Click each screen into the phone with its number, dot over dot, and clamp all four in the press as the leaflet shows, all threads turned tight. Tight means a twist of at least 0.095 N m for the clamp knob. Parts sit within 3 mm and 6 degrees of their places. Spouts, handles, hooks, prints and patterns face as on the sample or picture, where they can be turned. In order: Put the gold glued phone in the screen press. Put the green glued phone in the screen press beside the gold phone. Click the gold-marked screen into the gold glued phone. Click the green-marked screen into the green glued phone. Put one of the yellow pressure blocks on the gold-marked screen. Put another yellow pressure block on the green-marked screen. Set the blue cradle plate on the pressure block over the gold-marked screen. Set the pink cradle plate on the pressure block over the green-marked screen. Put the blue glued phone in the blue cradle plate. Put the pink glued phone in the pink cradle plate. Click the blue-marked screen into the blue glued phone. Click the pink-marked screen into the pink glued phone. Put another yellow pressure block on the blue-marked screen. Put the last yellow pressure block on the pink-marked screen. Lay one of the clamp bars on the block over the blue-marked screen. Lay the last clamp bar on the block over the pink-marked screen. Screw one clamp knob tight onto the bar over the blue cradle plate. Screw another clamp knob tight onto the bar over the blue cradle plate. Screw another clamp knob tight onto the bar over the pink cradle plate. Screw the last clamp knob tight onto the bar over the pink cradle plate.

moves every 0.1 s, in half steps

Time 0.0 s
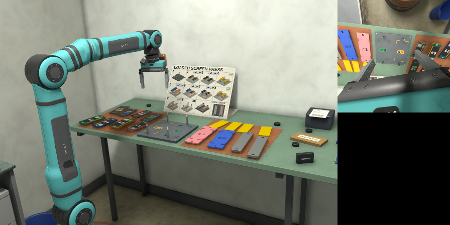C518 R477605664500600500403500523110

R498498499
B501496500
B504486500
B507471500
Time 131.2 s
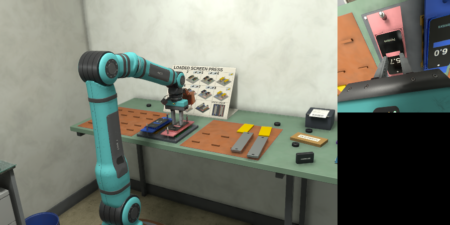C518 R502657673500600500416500554032

R500508500
R498516499
R498520499
R499520497
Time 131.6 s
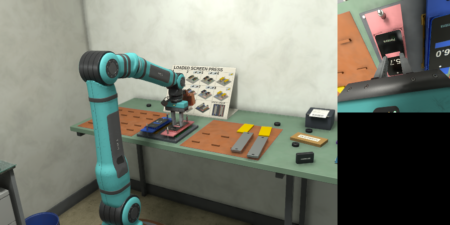C518 R502659673500600500416500554032

R499524497
R499530497
R499538497
R499540497
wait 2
R499520497
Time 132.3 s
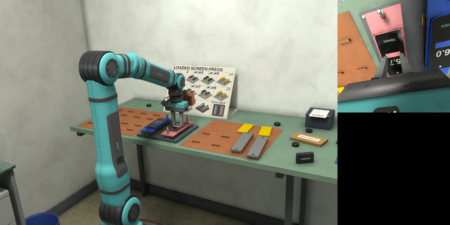C518 R502659673501600501416500554032

R499502497
R505484498
R518468498
R551458494
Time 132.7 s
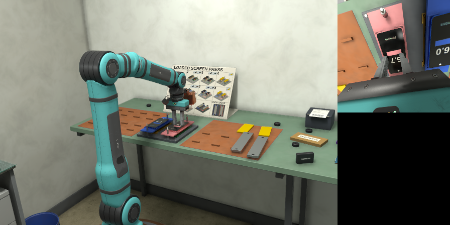C518 R504656673500600500416500554032

R583460492500500500508
R613474492
R627486493500498500508
R634494493
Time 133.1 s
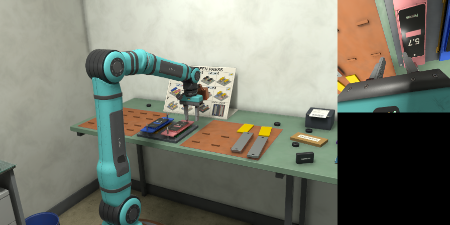C518 R523652672499600500415500553048

R634500491501498498508
R634504493
R634506493501500498508
R634506493
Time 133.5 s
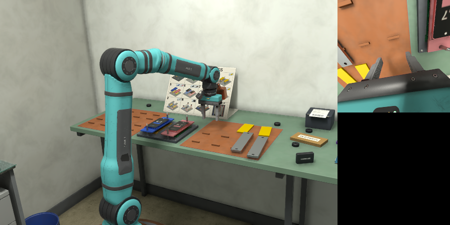C518 R547653671500600500415499553064

R634506493
R632506492
R632508492
R627508493498498499500
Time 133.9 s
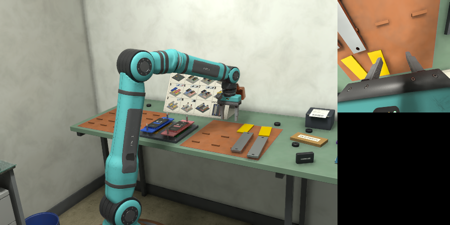C518 R570655670500600500415499553064

R618508494
R592508496
R563506496501500498500
R533502496
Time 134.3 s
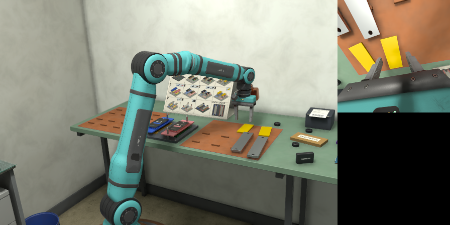C518 R586656670499600500415499552064

hold
hold
hold
R499510502
R502522505
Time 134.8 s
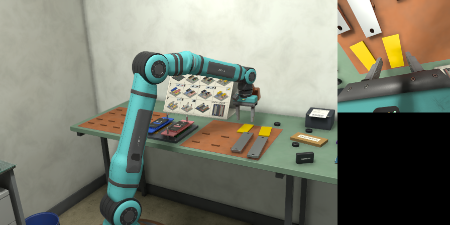C518 R587657670500600500415500552064

R504534508
R503536510
R500534506
R499532502
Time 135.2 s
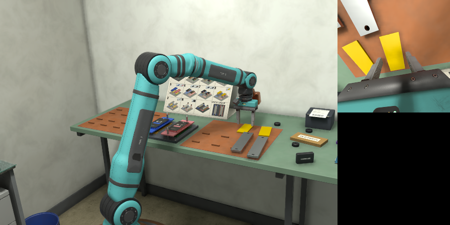C518 R588663671500600500415500552064

R498528499
R498522499
R498512499
R498504499
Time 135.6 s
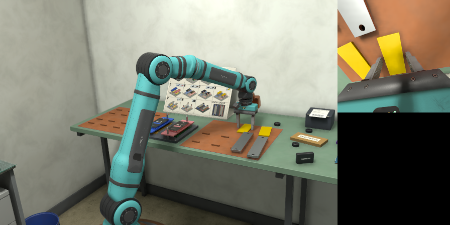C518 R588668671500600500415500552064

hold
hold
R498498499500500500484
hold
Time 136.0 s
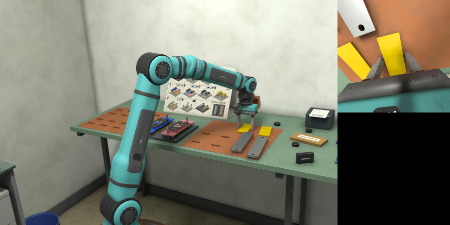C518 R588668671500600500415500552051

hold
hold
R498498499500500500496
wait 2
R494478498
R487460502
R458438505
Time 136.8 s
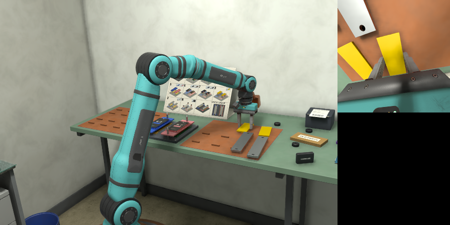C518 R588666672500600500415500552051

R427432511
R397436516
R380448518
R371462519
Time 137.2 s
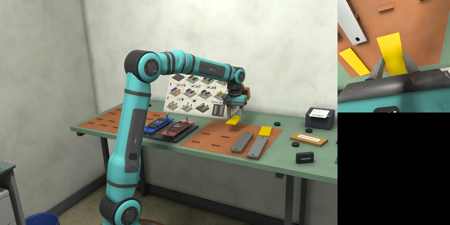C518 R572656674500600500415500552051

R366470520
R364474519
R364478521
R364478521
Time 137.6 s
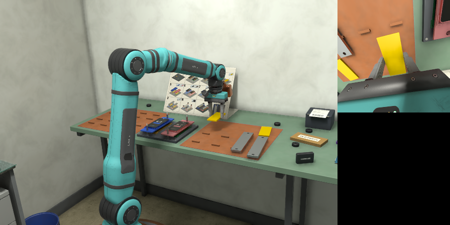C518 R549651678500600500415500552051

R366480522
R366480522
R364480521
R364480521500502500500
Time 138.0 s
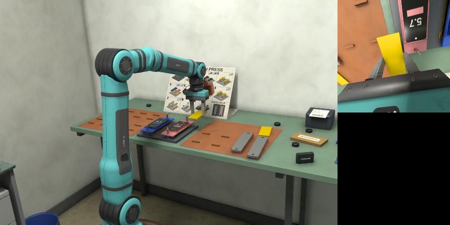C518 R526648682500600500415500552051

R364478521
R364480521
R364484521
R364490521
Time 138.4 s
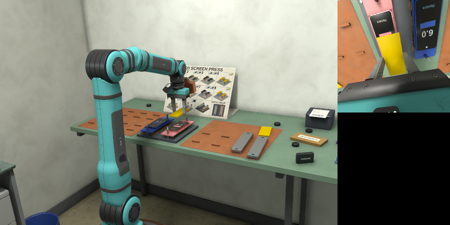C518 R502645686501600500415501553051

R366500522501502503500
R377518519
R393538516
R427550511
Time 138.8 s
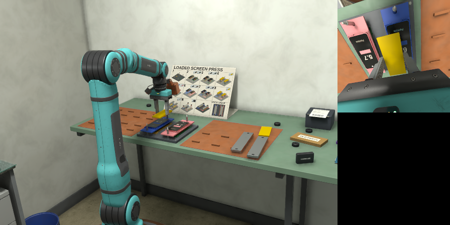C518 R480648689501600500416501554051

R460548505
R487532502
hold
hold
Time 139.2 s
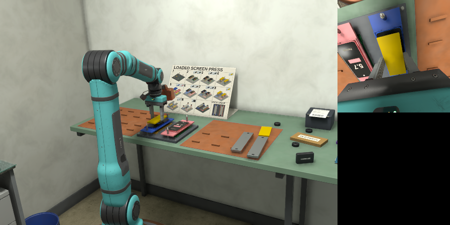C518 R475654690500600500416500554051

hold
R500506500
R500514500
R501520498
R499516497
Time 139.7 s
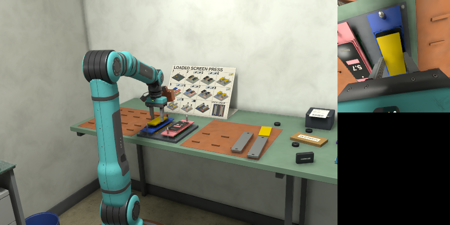C518 R475657690500600500416500554051

R499508497
hold
hold
hold
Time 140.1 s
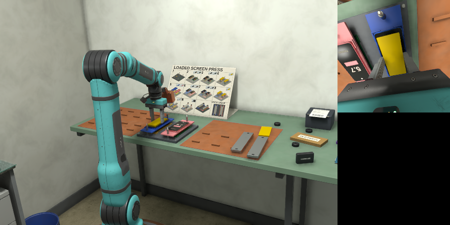C518 R475658690500600500416500554051

R501498498500500500511
hold
hold
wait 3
R503482499
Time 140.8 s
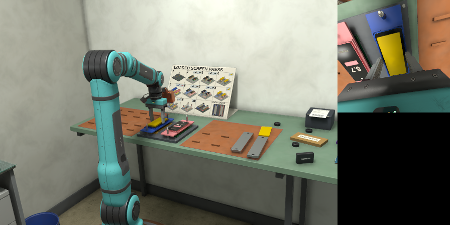C518 R475658690500600500416500554062

R510464495
R538452488500498500500
R570454480500496500500
R600470473500496500500
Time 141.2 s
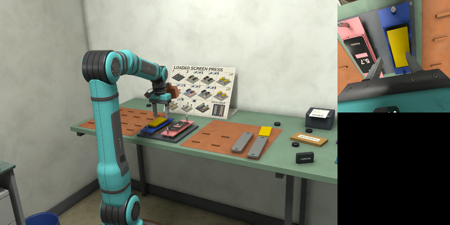C518 R483651688500600500415500552062

R617486468500496500500
R624498466500496500500
R626504465501496498500
R628504466501494498500
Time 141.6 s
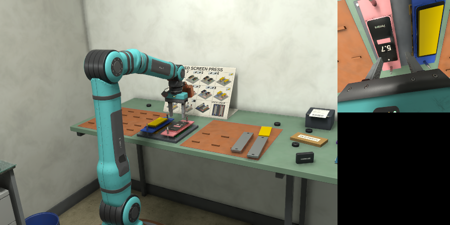C518 R505651682499600500414499550062

R628504466
R626504465499494497500
R626506465
R626504465499494497500
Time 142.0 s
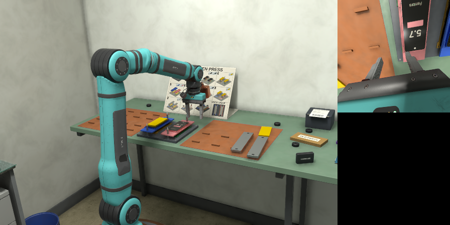C518 R527652677500600500412499548062

R626504467
R626504467500494500500
R624504466
R626504465501494498500
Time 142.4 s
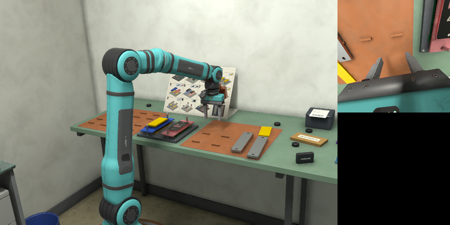C518 R549653671499600500411499545062

R624504464499496497500
R624504466499494497500
R624504466
R626504467501494498500
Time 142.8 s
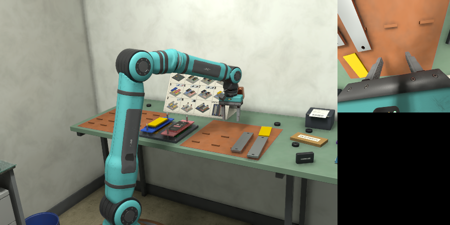C518 R572654665499600500409499542062

R624504466
R624504466501494498500
R622504466
R619504469498496499500
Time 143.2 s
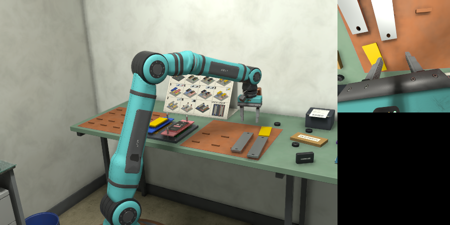C518 R594655660500600501408499540062

R608504469498496499500
R584506476
R559506482
R531502490501498498500
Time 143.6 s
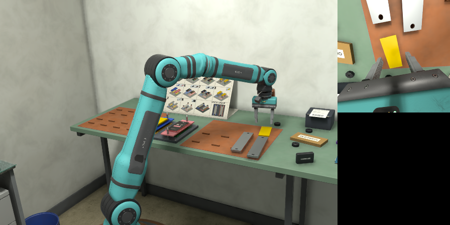C518 R608656656499600500408499538062

R512500496
hold
hold
hold
R499508504
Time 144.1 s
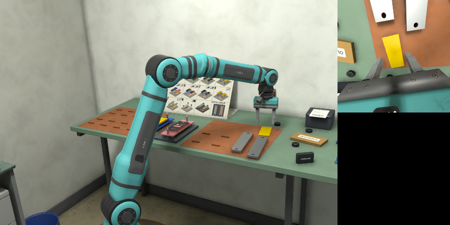C518 R609657656500600500407500537062

R500520506
R501534509
R502538507
R501536504
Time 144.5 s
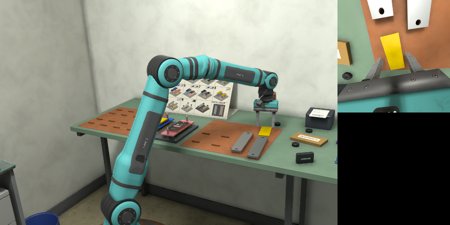C518 R610662657500600500407500537062

R499530502
R497526501
R498522499
R498514499
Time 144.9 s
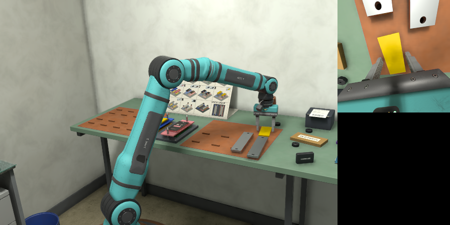C518 R610667657500600500407500537062

hold
hold
hold
hold
R498496499500500500486
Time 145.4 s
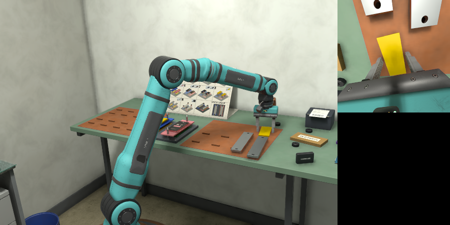C518 R610668657500600500407500537062

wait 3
R498496499500500500496
hold
hold
R496480499
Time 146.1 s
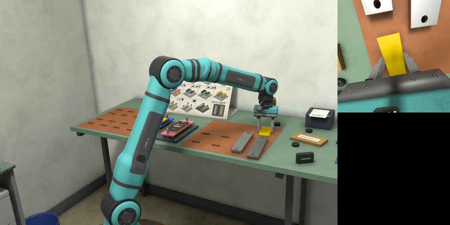C518 R610668658500600500407500537051

R490460499
R468436502500502500500
R440426507
R409436513500504500500
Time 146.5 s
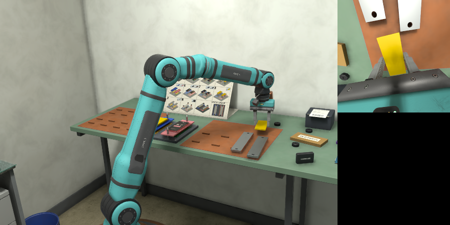C518 R604658659500600500408500538051

R387452514500506500500
R373470518500506500500
R370480517500506500500
R367482518500506500500
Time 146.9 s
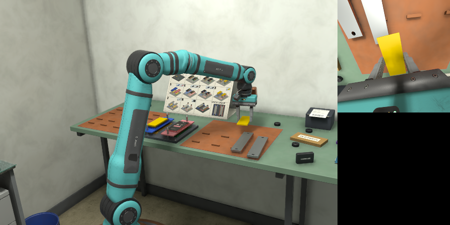C518 R582653662500600500409500542051

R367484518500506500500
R367482518502506501500
R367482518502506501500
R367482518501508503500
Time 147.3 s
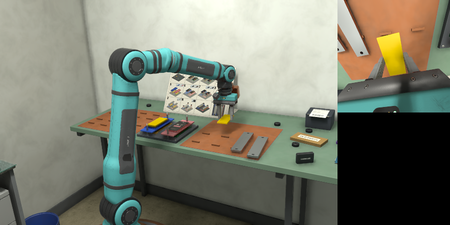C518 R559651665501600500411501545051

R367482518
R369482518499506502500
R369482518500506500500
R367482518500508500500
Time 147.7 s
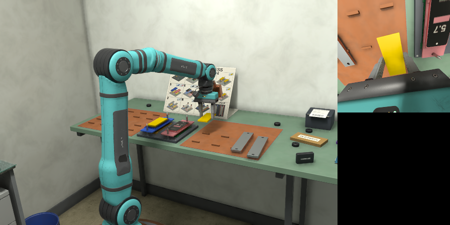C518 R536648668500600500413501548051

R367484518
R367484518502506501500
R370490517501506503500
R380508516501506503500
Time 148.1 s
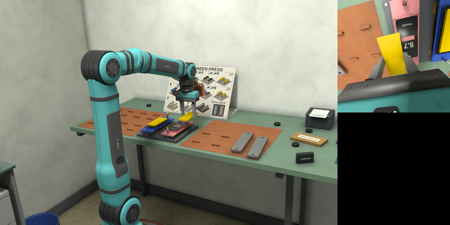C518 R513646671500600500414500552051

R396528513499506502500
R431542510
R463542504
R489530502
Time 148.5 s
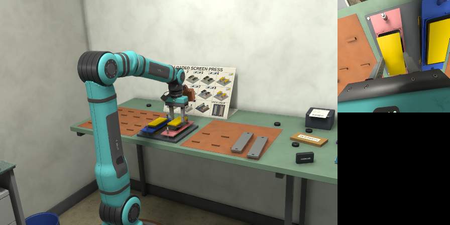C518 R502653673500600499416500554051

hold
hold
R499498497
hold
hold
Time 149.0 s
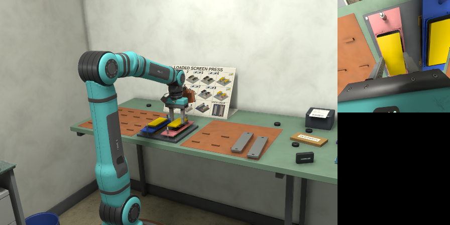C518 R502654673500600500416500554051

hold
R499506497
R499514497
R499520497
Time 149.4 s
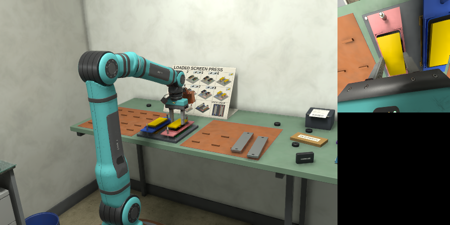C518 R502656673500600500416500554051

R500516500
R500510500
hold
hold
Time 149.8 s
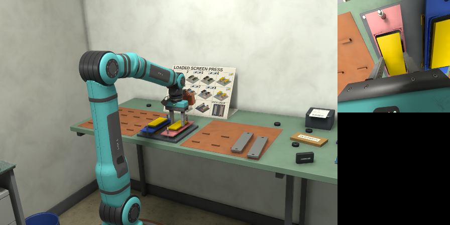C518 R502658673500600500416500554051

R499498497500500500511
hold
hold
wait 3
R501480496
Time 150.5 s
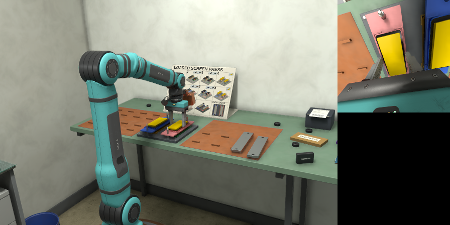C518 R502658673500600500416500554062

R510462491
R538450471500498500500
R568454449
R594472431500496500500
